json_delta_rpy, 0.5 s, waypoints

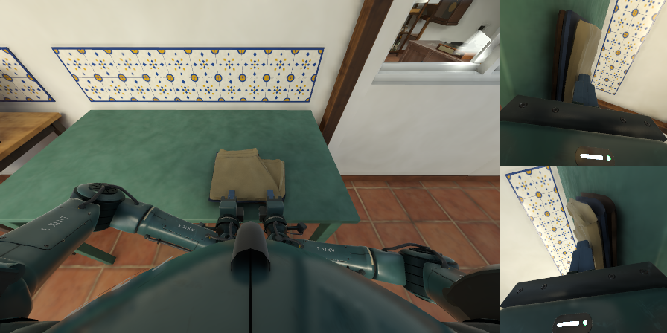R 446 -72 861, 96 1 -27, -27 1 -96, 0. L 443 66 862, 96 1 -27, 27 -1 96, 0. Base. Head 0 48. Camera 108 0 1381, 67 0 -74, 0 -100 0

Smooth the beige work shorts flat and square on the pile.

{"right": {"position": {"x": 0.2, "y": -29.4, "z": 14.1}, "rotation": {"roll": 0.3, "pitch": -0.3, "yaw": -0.1}}, "left": {"position": {"x": 0.8, "y": -30.4, "z": 14.4}, "rotation": {"roll": -0.3, "pitch": -0.1, "yaw": -0.5}}, "base": {"forward": 0.0, "left": -0.1, "turn_left": 0.0}}
